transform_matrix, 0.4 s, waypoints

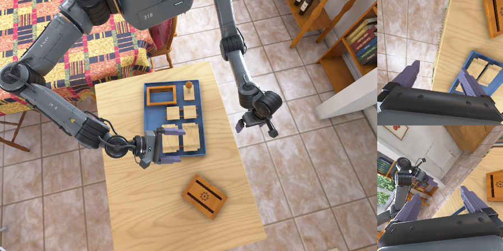R 587 -207 362, 38 85 -37, 63 -53 -57, 94. L 629 106 227, 4 -6 -100, -23 -97 5, 94. Base. Camera 738 -250 1079, -27 15 -95, 48 88 0
right matrix: 0.677 0.630 0.380 0.587 0.015 -0.528 0.849 -0.207 0.736 -0.569 -0.367 0.362; gripper: 0.094
left matrix: 0.972 -0.232 0.041 0.629 -0.230 -0.971 -0.062 0.106 0.054 0.050 -0.997 0.227; gripper: 0.094
base: 0.000 0.000 0.000

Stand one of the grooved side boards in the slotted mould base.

right matrix: 0.631 0.707 0.318 0.598 0.108 -0.486 0.867 -0.155 0.768 -0.513 -0.383 0.382
left matrix: 0.953 -0.294 0.067 0.633 -0.292 -0.956 -0.039 0.109 0.076 0.017 -0.997 0.232
